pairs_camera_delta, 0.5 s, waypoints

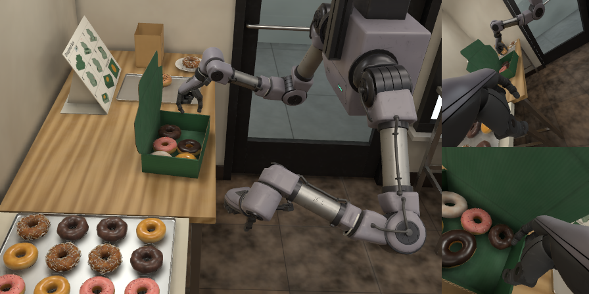R -115 -144 1886, 9 83 55, -98 -3 19, 31, tips 14 15 124, 23 78 126, 5 44 74, -11 40 66, -27 38 59. L 61 192 1343, -10 71 70, 25 70 -67, 30, tips 15 -16 124, 23 -77 126, 5 -44 74, -11 -40 66, -27 -37 60. Base. Camera 1922, 5 -82 -57

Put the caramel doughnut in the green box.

R: position x=-1 y=-1 z=+1 rotation rx=+0.0 ry=-0.1 rz=+0.1 grip=-1 thumb thumb_x=+0 thumb_y=+0 thumb_z=+0 index index_x=+0 index_y=+0 index_z=+0 middle middle_x=+0 middle_y=+0 middle_z=+0 ring ring_x=+0 ring_y=+0 ring_z=+0 little little_x=+0 little_y=+0 little_z=+0 | L: position x=-1 y=+0 z=+1 grip=-1 thumb thumb_x=+0 thumb_y=+0 thumb_z=+0 index index_x=+0 index_y=+0 index_z=+0 middle middle_x=+0 middle_y=+0 middle_z=+0 ring ring_x=+0 ring_y=+0 ring_z=+0 little little_x=+0 little_y=+0 little_z=+0 | base forward=+72 left=-119 turn_left=-7.2
